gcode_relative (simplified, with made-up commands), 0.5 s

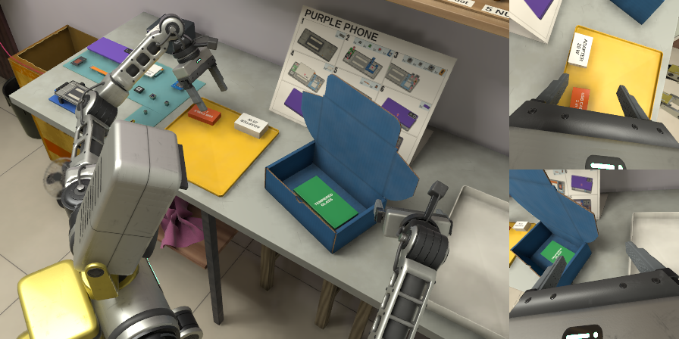R 614 -159 167, 54 63 -56, 75 -66 0, 110. L 453 424 112, 27 -46 -85, -86 -51 0, 89. Base. Camera 25 -558 973, 34 59 -73, 87 -49 1

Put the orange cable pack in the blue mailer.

T2 G91 G1 X-14.2 Y56.1 Z-48.2 A0.2 B0.0 C1.9 S88.7
